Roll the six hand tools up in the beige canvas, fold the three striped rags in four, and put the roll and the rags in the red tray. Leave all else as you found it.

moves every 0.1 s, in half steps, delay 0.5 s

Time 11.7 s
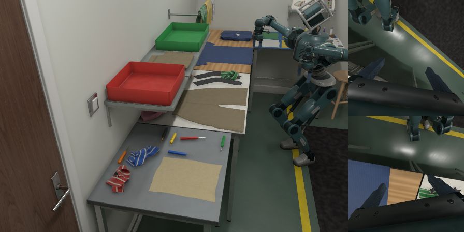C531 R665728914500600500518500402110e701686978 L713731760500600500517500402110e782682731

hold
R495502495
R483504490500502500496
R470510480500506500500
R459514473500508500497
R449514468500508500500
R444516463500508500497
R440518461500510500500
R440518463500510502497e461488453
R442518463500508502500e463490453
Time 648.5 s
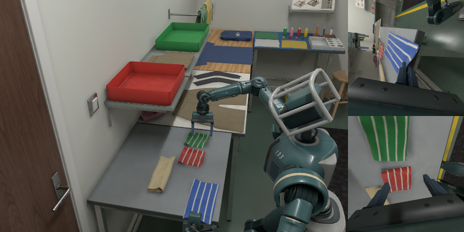C531 R529747617498598480600500491088e604685638 L517771494520548585489588453002e568750404

L503474523473500507500
L505476525473500505500
L505476525475500505500
L507476527475500505500
L507476527475500505500
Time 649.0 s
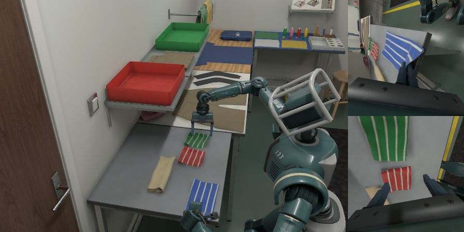C531 R529747617498598480600500491088e604685638 L518764497518564575485577438002e561745405

L507480529473502507500
L507484529473502507500
L506488531473500505500
L508492533475500505500
L508492533475500507500e463470558
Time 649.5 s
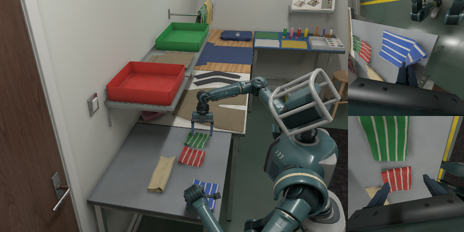C531 R529747617498598480600500491088e604685638 L519758504513581557481558421002e549740413

L508492533475500507500e464456554
L508492533475500507500e466448554
L508494533475500505500e469446557
L508498533475500505500e475448562
L508502533473500507500e480452568
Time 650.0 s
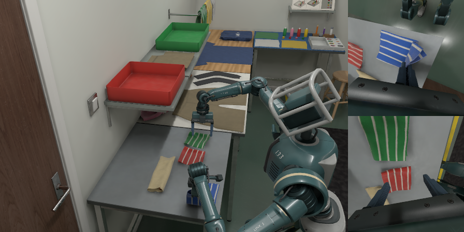C531 R529747617498598480600500491088e604685638 L521754512509593535478536409002e537735429

L508506533473500507500e484450567
L508508533475500505500e490452569
L508508533475500505500e496454572
L508508533473500507500e501454577
L508512531473500507500e505458575
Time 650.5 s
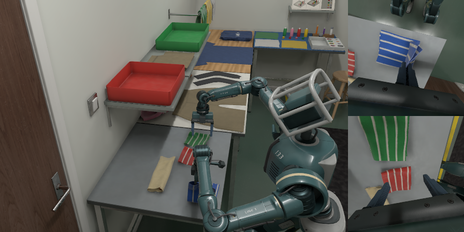C531 R529747617498598480600500491088e604685638 L523752522503599511477511403002e528722444

Re500508500 L506516531475502507500e512462574
L507518529475502505500e517468577
Re500494498 L507518527475500505500e520472573
L507518525477500505500e524480569
L506516521479500506500e527482566
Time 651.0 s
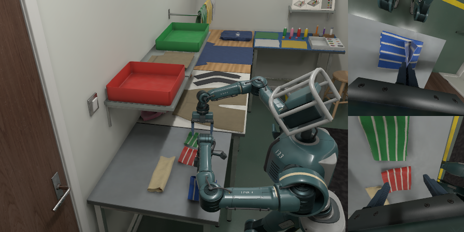C531 R529747617498598480600500491088e604684638 L526754531497599485477485404002e526709464

L504516517483500504500e524486551
L503510512490500503500e517494530
Le508498517
hold
hold
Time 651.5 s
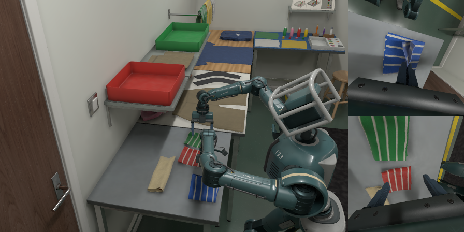C531 R529747617497598480600501491088e604684638 L527759538491592462478461411002e531700485

hold
hold
hold
hold
hold
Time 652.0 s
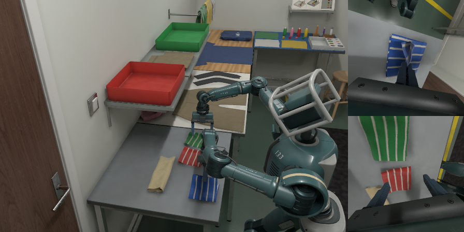C531 R529747617498598480600500491088e604685638 L528762541489588454479453414002e535698493

hold
L500504502498500502500
L500510504496500502500
L502512504
L502510502496500502500
L502510502
L502510504496500502500
L502508504
L502508504496500502500
L502508504
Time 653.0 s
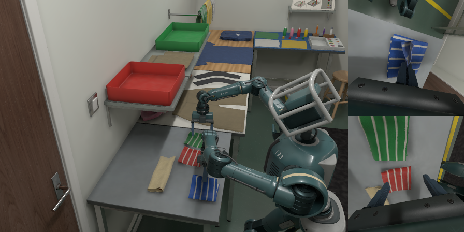C531 R529747617498598480600500491088e604685638 L528763542489587452480451415002e536700494

L501508506496500502500
L501510506
L501510506496500500500
L502508504496500500500
L502506504496500502500
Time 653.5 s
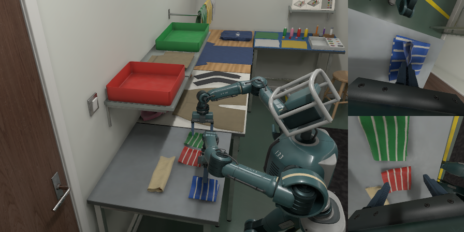C531 R529747617498598480600500491088e604685638 L529766542487585449480448417002e538701497

L500504504
L500502502
hold
hold
hold
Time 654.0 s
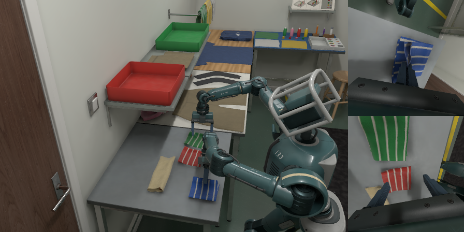C531 R529747617498598480600500491088e604685638 L529768544487583446481445419002e540704501

L498498498500500500510
L499496494500500500512
L500492498
L501490506
L503490512
L504492515500500498503
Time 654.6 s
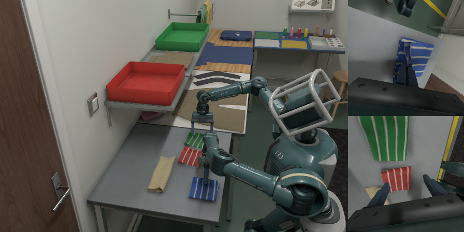C531 R529747617498598480600500491088e604685638 L529769544487583446481444419002e540704502

L504490517
L504490517502500500500
L503488512506500501500
L501484508508500499500
L501482506508500497500
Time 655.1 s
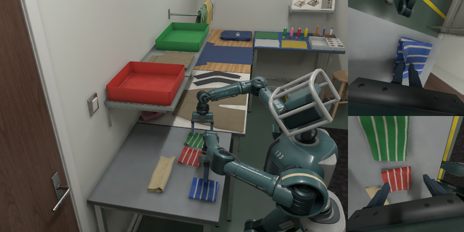C531 R529747617498598480600500491088e604685638 L529767546487583446481444419017e541703502

L501482506508500497500
L501482506510500497500
L500482504510500497503
L500484504508500499500
L501486506506500499500
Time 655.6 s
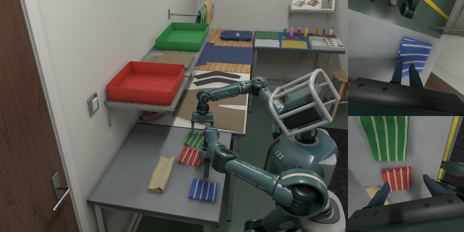C531 R529747617498598480600500491088e604685638 L530763549488585449480448417017e542702504

L502490504504500498500
L500492502504500498500
hold
hold
hold
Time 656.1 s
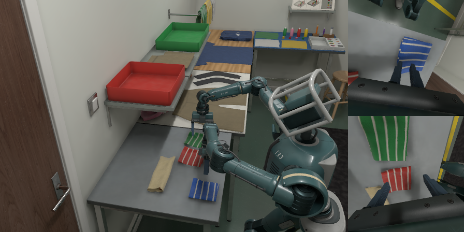C531 R529747617498598480600500491088e604685638 L530758551490590457479456413020e540698500

hold
R498500496500500500503 L498500496502494500500
R497500492498502500500 L497498494504486502503
R495502487 L495496489508480503500
R496504485498504500500 L493496487510474503504
R496504481498504500500 L492494485511470505500
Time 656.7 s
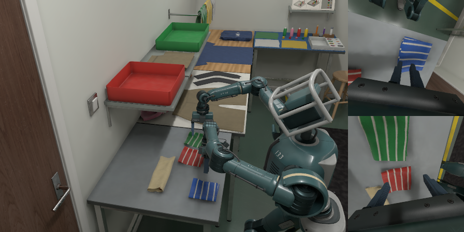C531 R529747617498598480600500491088e604685638 L530757551490591459479458412020e539697499

R494502481496504500504 L490494483511466505503
R494502481496504502500 L490494483511466505500
R494504481498504502500 L490494483512466503503
R496504481498504500500 L490494485514466504500
R494504481498502500500 L490494485513464506504
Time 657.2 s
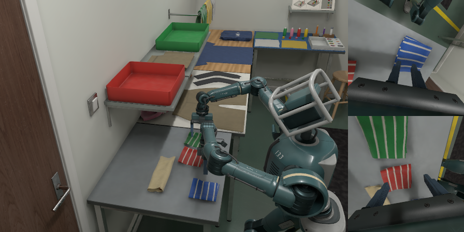C531 R528748614497598478599500488091e603685637 L529756548495593464496463407027e536697495

R494504481496502500500 L490494483511464505500
R496504479 L490494483511466505503
R494504479498502502500 L490494485511466505500
R494504479498502502500 L488494484511466505503
R496504481498502500500 L488492484514466504500
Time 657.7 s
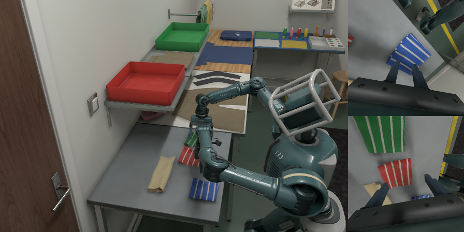C531 R527748608496597476599500485095e602685637 L526754544501597475528475407037e532696484

R494504481498502500500 L488492482514466504504
R494504481496502502500 L488494482511466505500
R496504481496502502503 L488494484511466505503
R496504483498502500500 L490494485511466505500
R494504481498502500500 L490496483510464503503
